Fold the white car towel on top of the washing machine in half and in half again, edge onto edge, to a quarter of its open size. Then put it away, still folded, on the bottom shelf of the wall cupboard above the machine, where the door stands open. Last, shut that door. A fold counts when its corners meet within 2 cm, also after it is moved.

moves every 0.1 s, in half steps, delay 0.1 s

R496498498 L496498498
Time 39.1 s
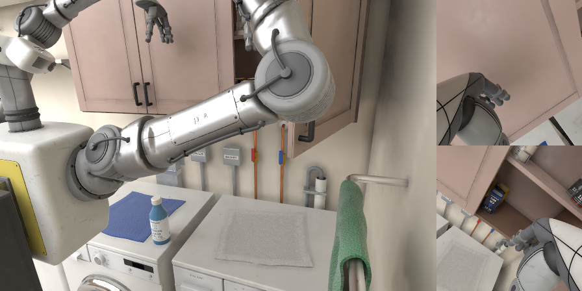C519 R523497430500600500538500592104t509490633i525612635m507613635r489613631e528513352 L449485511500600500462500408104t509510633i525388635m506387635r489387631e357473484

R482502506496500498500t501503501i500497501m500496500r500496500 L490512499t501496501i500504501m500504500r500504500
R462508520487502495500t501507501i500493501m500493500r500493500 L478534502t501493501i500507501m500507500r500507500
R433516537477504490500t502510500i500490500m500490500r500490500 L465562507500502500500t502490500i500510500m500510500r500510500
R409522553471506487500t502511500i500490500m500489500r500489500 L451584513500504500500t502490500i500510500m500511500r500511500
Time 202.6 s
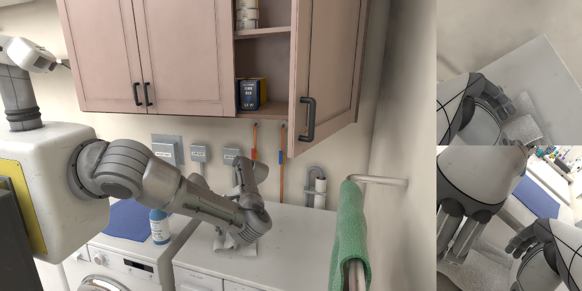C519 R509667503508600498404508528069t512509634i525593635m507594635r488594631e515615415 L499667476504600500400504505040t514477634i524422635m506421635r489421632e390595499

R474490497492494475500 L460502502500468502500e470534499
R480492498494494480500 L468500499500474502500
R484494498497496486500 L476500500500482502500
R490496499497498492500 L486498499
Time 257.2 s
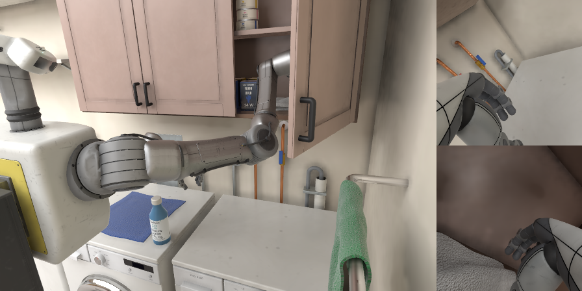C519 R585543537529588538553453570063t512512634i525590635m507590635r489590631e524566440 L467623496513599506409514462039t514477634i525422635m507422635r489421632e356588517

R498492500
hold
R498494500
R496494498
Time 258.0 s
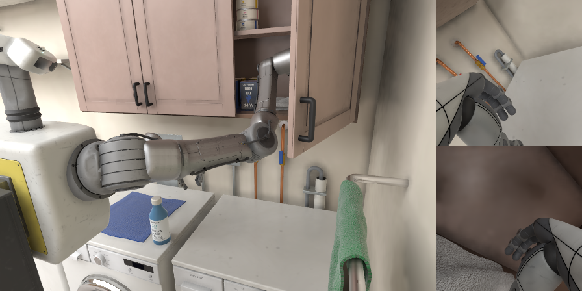C519 R586542537529588538553453570062t512512634i525590635m507590635r489590631e524564441 L467623496513599506409514462039t514477634i525422635m507422635r489421632e356588517

hold
hold
hold
R494496497
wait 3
R489486487506502495500
R481472474511504491500
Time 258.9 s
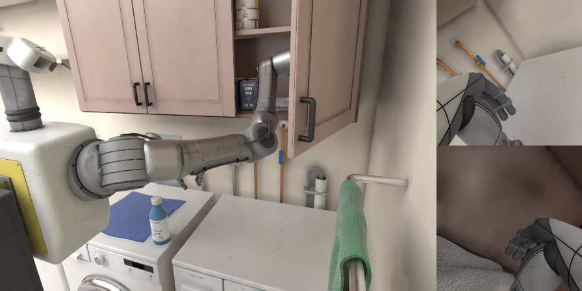C519 R585542537529588537553453570062t512512634i525590635m507590635r489590631e524565441 L467623496513599506409514462039t514477634i525422635m507422635r489421632e356588517

R476464462515504489500
R475462452515506489500
R476466436509510491500
R479472424504514496500
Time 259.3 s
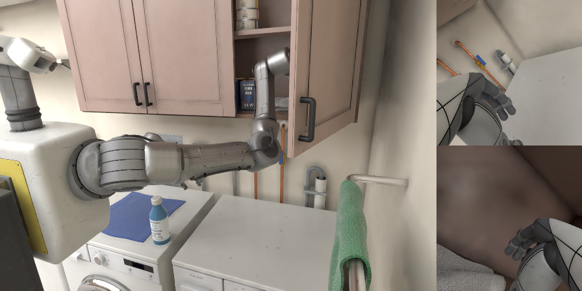C519 R582536531536582544552443564062t512512634i525590635m507590635r489590631e526571436 L467623496513599506409514462039t514477634i525422635m507422635r489421632e356588517

R480474414500518500500
R479476412500518502500
R483478425498514500500
R487486447498510500500
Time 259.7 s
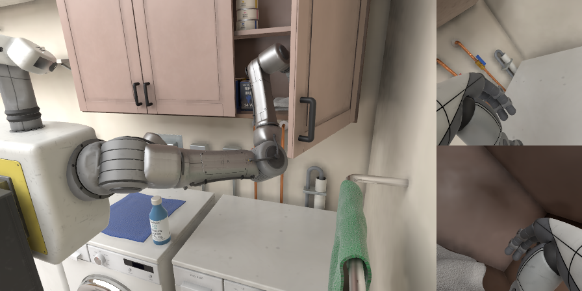C519 R579531514543580542558440556062t512512634i525590635m507590635r489590631e529576429 L467623496513599506409514462039t514477634i525422635m507422635r489421632e355588517

R493492471
R495496488
hold
hold
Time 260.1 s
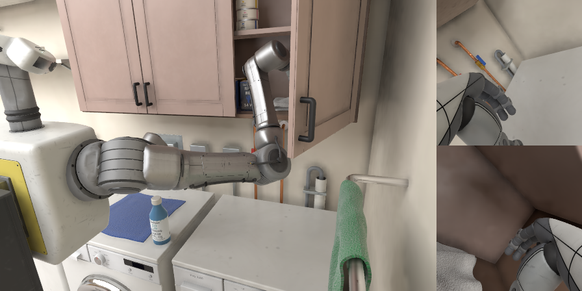C519 R578529507544580540560440554062t512512634i525590635m507590635r489590631e530576426 L467623496513599506409514462039t514477634i525422635m507422635r489421632e355588517

R503502514500498500500t500501500i500498500m500498500r500498500
R509506531500496500500t501505500i500495500m500495500r500495500
R512510545502494498500t501508500i500491500m500492500r500491500
R513508547502494498500t502510500i500489500m500490500r500490500
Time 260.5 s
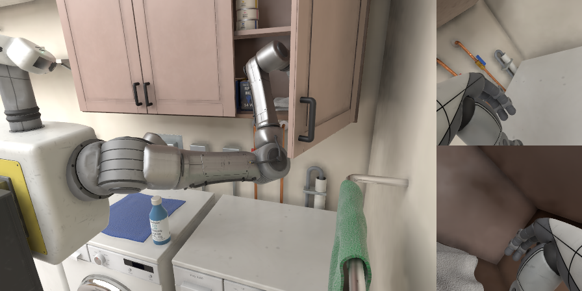C519 R579530510544581540559441555059t512513634i525588635m507588635r489588631e530576428 L467623496513599506409514462039t514477634i525422635m507422635r489421632e355588517

R515510547502492498500t502511500i500489500m500489500r500489500
R515508547502492498500t502510500i500489500m500489500r500489500
R515508547504492498500t502510500i500489500m500489500r500489500
R514508545504494498500t502510500i500489500m500489500r500489500
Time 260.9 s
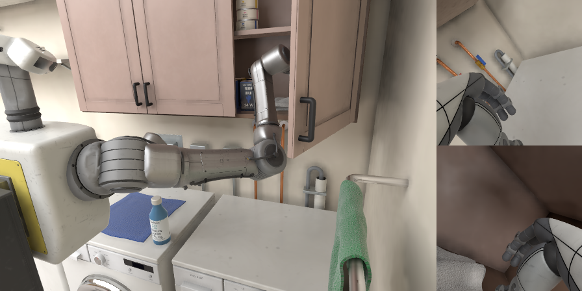C519 R583533521542580543556440557033t514525634i525575635m507575635r489575631e528574431 L467623496513599506409514462039t514477634i525422635m507422635r489421632e355588517

R514510545502494498500t502510500i500495500m500493500r500494500
R515510547502492498500t501508500i500495500m500495500r500494500
R517512547t501503500i500496500m500496500
R518514544500494500500t500501499i500498499m500499499
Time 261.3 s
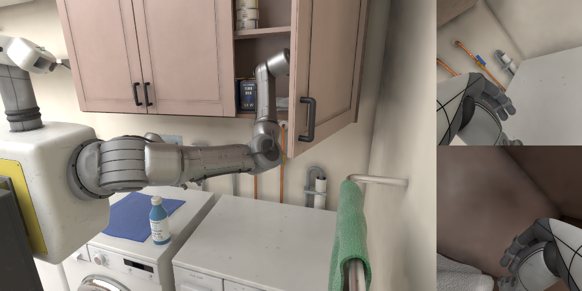C519 R587535531541579545553439559012t516537634i525565635m507565635r489565632e526572436 L467623496513599506409514462039t514477634i525422635m507422635r489421632e356588517

R518514542498494502500t501511496i499493497m500496498
R518514542498494502500t499500500i500499500m500499500
R518514542498496502500t500509498i499495499m500497500
R518514542498496502500t501515494i499491497m500495498
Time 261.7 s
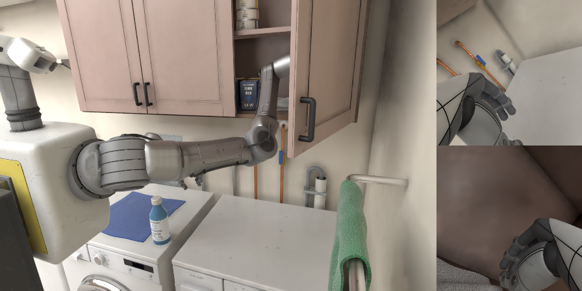C519 R591539540538580546551441562000t518544632i524559634m507561634r489563632e523566441 L467623496513599506409514462039t514477634i525422635m507422635r489421632e356588517

R518512538498496500500t502524489i498486494m499492496
R513510531498496500500t499495502i500503501m500501501
R506504518t498491504i500504502m500505503
Rt498490504i500504502
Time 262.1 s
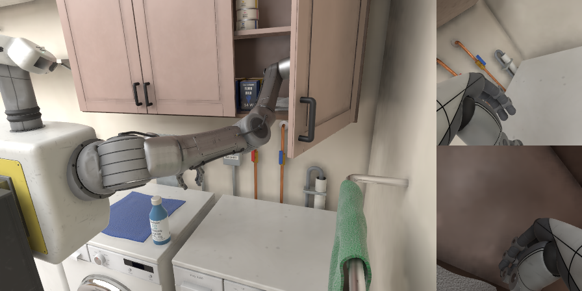C519 R595542549535582545550443565000t518548631i525558634m506556633r489563632e519558447 L467623496513599506409514462039t514477634i525422635m507422635r489421632e356588517

Rt499495502i500502501
hold
hold
hold
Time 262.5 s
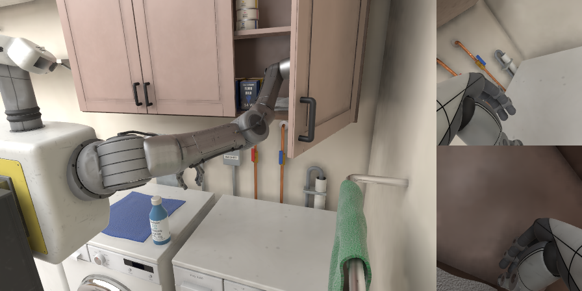C519 R596542550535582545550443565006t517539635i525561636m506562636r489563632e519557448 L467623496513599506409514462039t514477634i525422635m507422635r489421632e356588517

R498506502
R503514508
R505522508
R502524504
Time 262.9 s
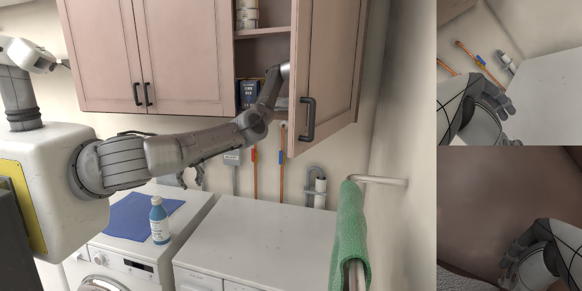C519 R597544551535582545550443565006t517539635i525561636m506562636r489563632e518556449 L467623496513599506409514462039t514477634i525422635m507422635r489421632e356588517

R498524500
R496518498
R494508497
hold
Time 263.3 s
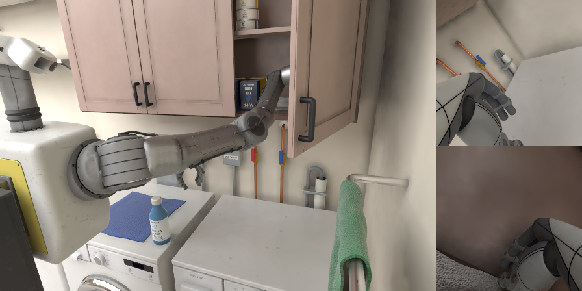C519 R598549552535582545550443565006t517539635i525561636m506562636r489563632e518558449 L467623496513599506409514462039t514477634i525422635m507422635r489421632e356588517

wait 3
Rt500499500
R494502497t500499499
R494504497
R496506496
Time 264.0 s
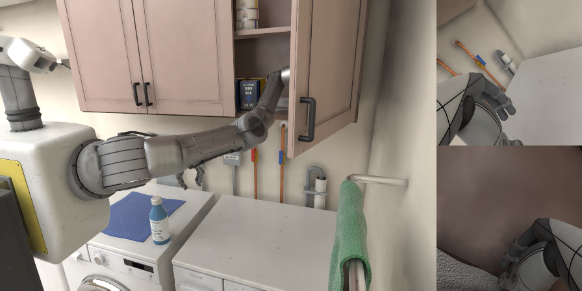C519 R598550552535582545550442565006t517540635i525561636m506562636r489563632e518559449 L467623496513599506409514462039t514477634i525422635m507422635r489421632e356588517

R496504496
R494504497
R494504497
R496504496
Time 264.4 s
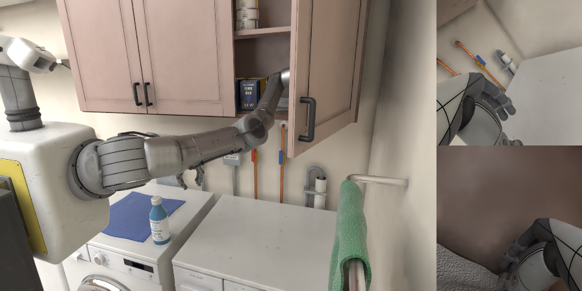C519 R598551552535582545550442565005t517540633i525561636m506562636r489563632e518560449 L467623496513599506409514462039t514477634i525422635m507422635r489421632e356588517

R496504498t500498501
Rt499497502
hold
R496502498t499496502
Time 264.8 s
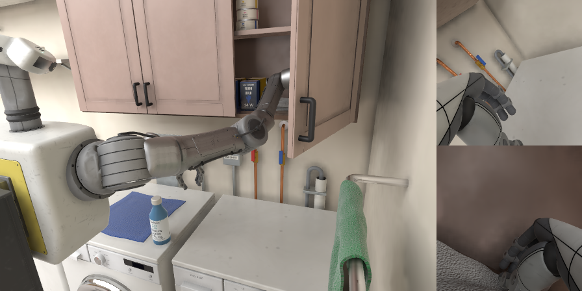C519 R598551552535582546550442565004t517541633i525561636m506562636r489563632e518560449 L467623496513599506409514462039t514477634i525422635m507422635r489421632e356588517

hold
Rt499495501
R496504498
Rt499494501
R496506498
Rt499493501
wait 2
Rt499492502
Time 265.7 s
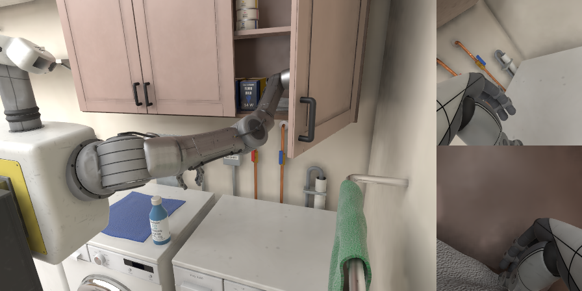C519 R598552552535582546550442565004t517541634i525561636m506562636r489563632e518561449 L467623496513599506409514462039t514477634i525422635m507422635r489421632e356588517

hold
Rt498492502
Rt498491502
R496502498
R496486496
R493466493
R488452479t498492502
R481450466
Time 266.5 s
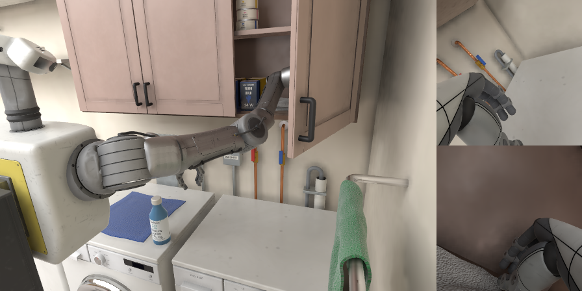C519 R598549551535582545550443565010t516536635i525561636m506562636r489563632e518559449 L467623496512599506409514462039t514477634i525422635m507422635r489421632e356588517

R475466448t501503500
R470482439t501507499
R468498437500498502500
R470504443t501504499
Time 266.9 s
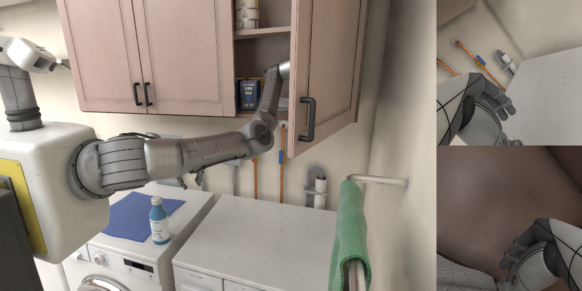C519 R594542543536582546550442565011t516535636i525561636m506562636r489563632e523565442 L467623496513599506409514462039t514477634i525422635m507422635r489421632e356588517

R478518460
R484530479
R491536491
R494534497
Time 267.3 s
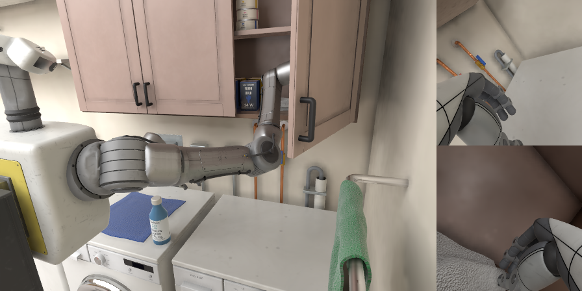C519 R590546534535582546550442565007t517539635i525561636m506562636r489563632e526574435 L467623496513599506409514462039t514477634i525422635m507422635r489421632e355588517

R496522496
hold
hold
hold
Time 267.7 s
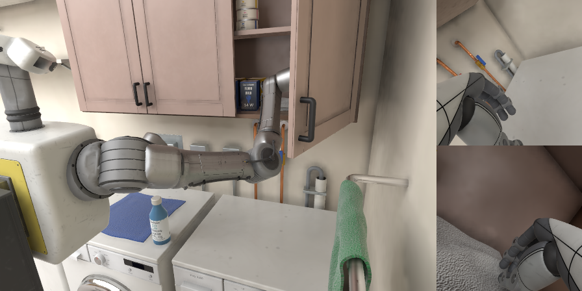C519 R589551533535582546550442565004t517541634i525561636m506562636r489563632e526578434 L467623496513599506409514462039t514477634i525422635m507422635r489421632e356588517

hold
Rt499496501
R496502498
R496504498
R496506500t499495501
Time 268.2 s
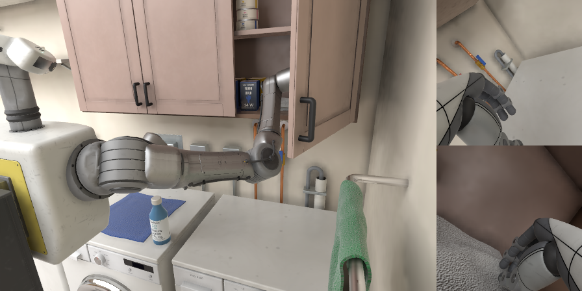C519 R589551533534582546550443565004t517542634i525561636m506562636r489563632e526578434 L467623496513599506409514462039t514477634i525422635m507422635r489421632e356588517

hold
R498504500t499494501
Rt499493501
hold
Rt499492502
hold
Rt498492503
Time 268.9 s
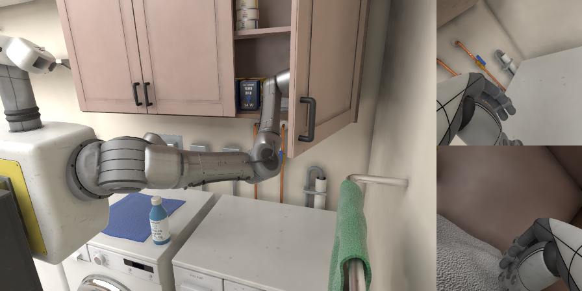C519 R590551534534582546550443565004t517541634i525561636m506562636r489563632e526579434 L467623496513599506409514462039t514477634i525422635m507422635r489421632e356588517

hold
R496504496t498491502
R493504489
R490504479t498490502
R487502471t498489502
R487502467t498488503
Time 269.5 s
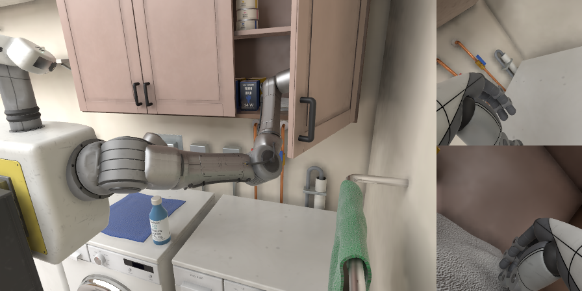C519 R589552532535582546550442565003t517542634i525561636m506562636r489563632e526580432 L467623496513599506409514462039t514477634i525422635m507422635r489421632e356588517

R487502465t498487503
R487502467
R487504469t498487502
R489504471
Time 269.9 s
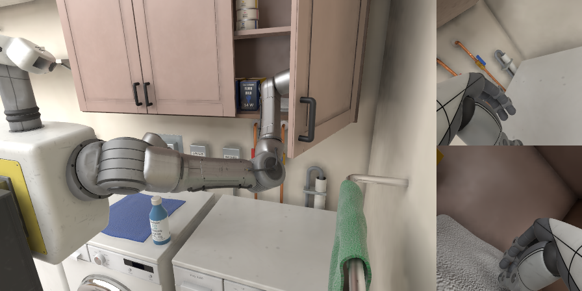C519 R586551526535582546549442565004t517541634i525561636m506562636r489563632e527584428 L467623496513599506409514462039t514477634i525422635m507422635r489421632e356588517

R492504481t498487502
hold
Rt498487502
hold
